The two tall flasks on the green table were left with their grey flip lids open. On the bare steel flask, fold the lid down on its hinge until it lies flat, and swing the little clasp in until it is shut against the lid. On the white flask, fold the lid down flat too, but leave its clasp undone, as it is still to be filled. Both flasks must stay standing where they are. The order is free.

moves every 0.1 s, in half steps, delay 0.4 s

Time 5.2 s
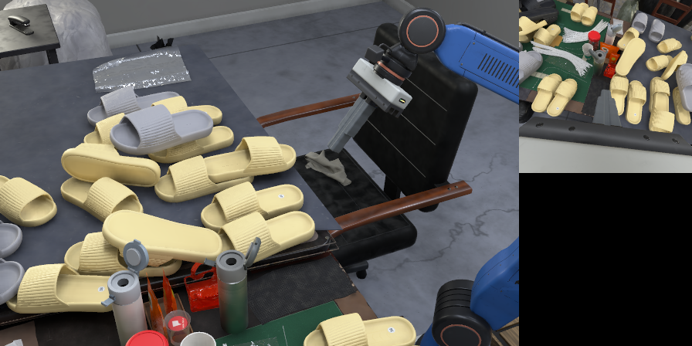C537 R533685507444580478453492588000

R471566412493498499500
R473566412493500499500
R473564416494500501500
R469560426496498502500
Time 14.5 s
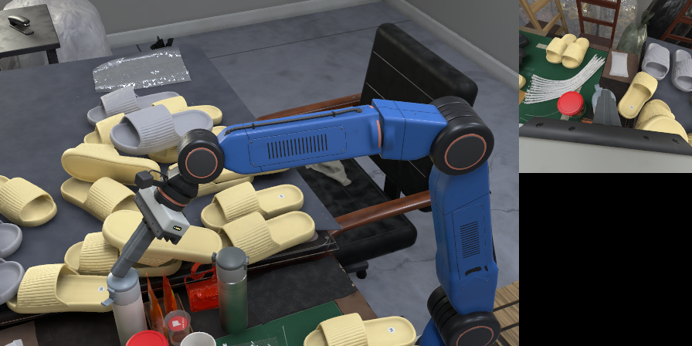C537 R429720457441574467452500588000

R503478500
R506460502
R510446503500500500540
R519428508500500500540
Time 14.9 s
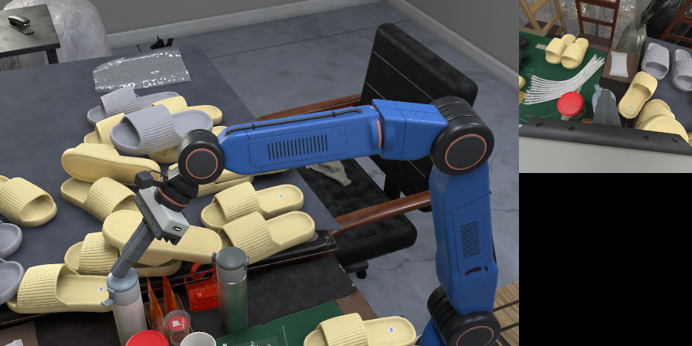C537 R429720457441574468452500588000

R528418513500500500540
R537410517500500500540
R542412518500500500540
R541418520502500501540
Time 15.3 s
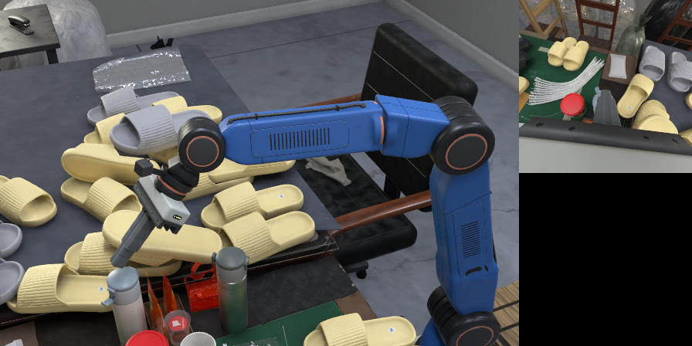C537 R430712458441574468452500588000

R537428517502500501540
R528446513500500500540
R521460509500500500535
R512480504
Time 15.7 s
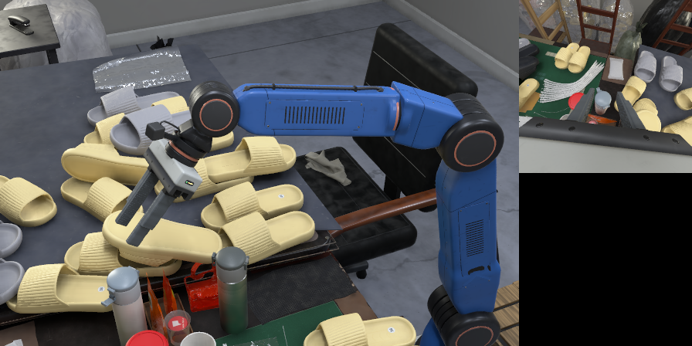C537 R438695461441574468452500588067

hold
hold
hold
hold
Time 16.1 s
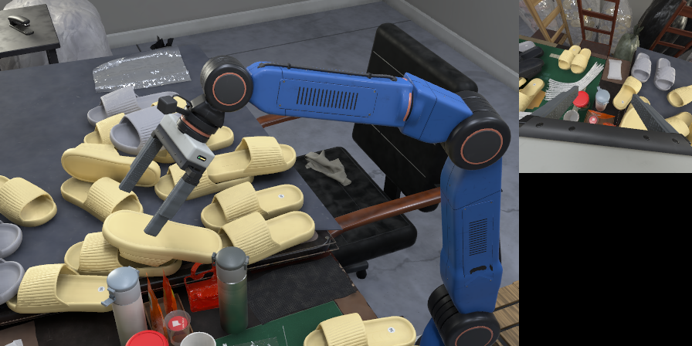C537 R442686464441574468453500588127

hold
hold
hold
hold
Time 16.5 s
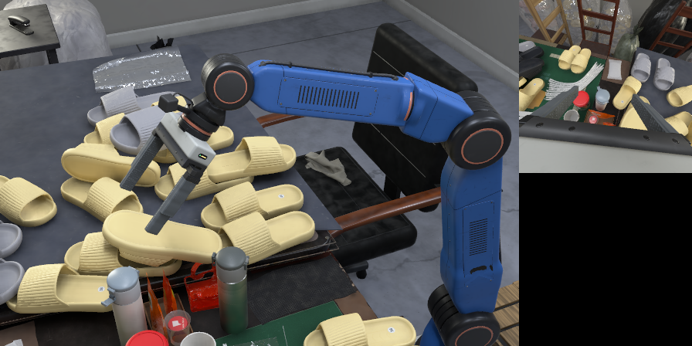C537 R443686464441574468452500588127

hold
hold
hold
hold
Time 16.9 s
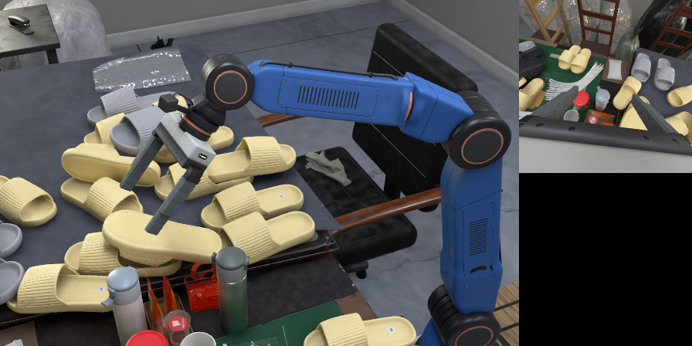C537 R443686464441574468452500588127

done
